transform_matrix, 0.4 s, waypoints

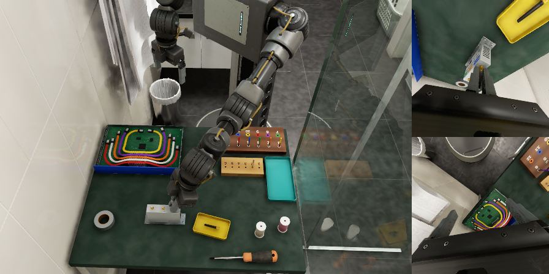R 456 12 236, 0 0 -100, 0 100 0, 110. L 778 331 90, 33 -22 -92, 53 85 -1, 8. Camera 1112 762 1077, -47 -42 -77, -66 75 0
right matrix: -1.000 0.000 0.000 0.456 0.000 1.000 -0.001 0.012 0.000 -0.001 -1.000 0.236; gripper: 0.110
left matrix: -0.779 0.531 0.332 0.778 0.486 0.847 -0.215 0.331 -0.396 -0.006 -0.918 0.090; gripper: 0.008

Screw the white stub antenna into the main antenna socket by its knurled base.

right matrix: -1.000 0.000 -0.001 0.456 0.000 1.000 0.000 0.012 0.001 0.000 -1.000 0.236
left matrix: -0.507 0.835 0.215 0.778 0.768 0.550 -0.327 0.330 -0.391 -0.001 -0.920 0.090; gripper: 0.000
